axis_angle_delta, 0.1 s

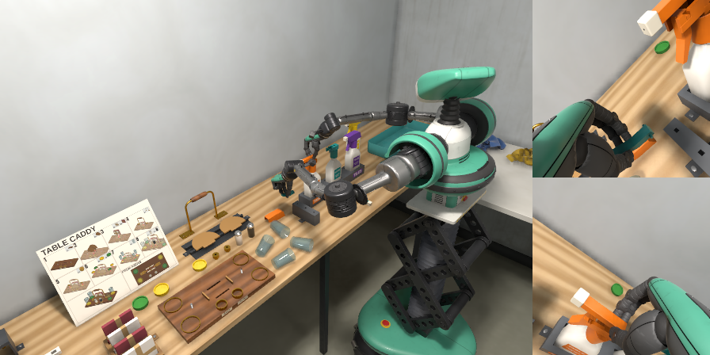R 540 153 254, 1 -1 -100, 100 -5 1, 9, tips 16 35 123, 22 59 125, 7 59 124, -10 43 56, -22 42 50. L 522 354 154, 0 0 -100, -98 21 0, 9, tips 16 -33 124, 24 -58 125, 7 -56 125, -10 -43 56, -22 -42 51. Base. Camera -489 1304 1100, 65 -55 -52, -67 -73 -7

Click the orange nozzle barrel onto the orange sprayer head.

right position: 0.0 -0.1 -0.4; rotation: -0.24 0.67 0.70 0.7; gripper: 0.0; thumb: 0.3 2.8 -1.3; index: -0.2 -1.7 -0.7; middle: -0.1 -1.3 -0.6; ring: 0.0 0.0 0.0; little: 0.0 0.0 0.0
left position: 0.0 0.0 0.0; gripper: 0.0; thumb: 0.1 -1.6 -0.6; index: -0.1 0.8 -0.3; middle: -0.1 0.9 -0.4; ring: 0.0 0.1 0.0; little: 0.1 0.0 0.0
base: 0.0 0.0 0.0
